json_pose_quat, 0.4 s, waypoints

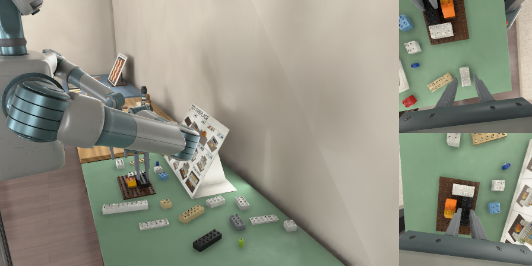R 445 202 41, 0 0 -100, 99 -17 0, 24. L 419 428 53, 0 0 -100, -98 18 0, 47. Base. Camera 19 -996 675, 47 81 -34, 86 -50 0
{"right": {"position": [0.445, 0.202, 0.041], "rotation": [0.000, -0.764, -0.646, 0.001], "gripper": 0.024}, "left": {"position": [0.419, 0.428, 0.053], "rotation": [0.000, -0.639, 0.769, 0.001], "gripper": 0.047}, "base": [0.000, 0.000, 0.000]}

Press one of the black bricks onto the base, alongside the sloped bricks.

{"right": {"position": [0.443, 0.202, 0.022], "rotation": [0.002, -0.763, -0.647, -0.002], "gripper": 0.000}}
